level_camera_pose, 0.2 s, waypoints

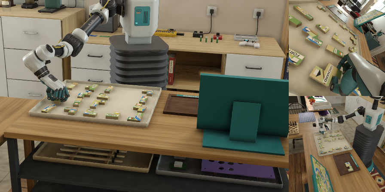R -377 692 1734, 0 100 0, 97 0 -25, 13, tips 17 27 107, 17 65 108, 6 45 62, -10 42 56, -22 42 51. Base. Camera 708, 1 35 94, 100 -3 0
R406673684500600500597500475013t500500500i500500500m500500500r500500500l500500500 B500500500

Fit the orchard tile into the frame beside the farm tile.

R407667684500600500595500470000t500509496i502489495l501499500
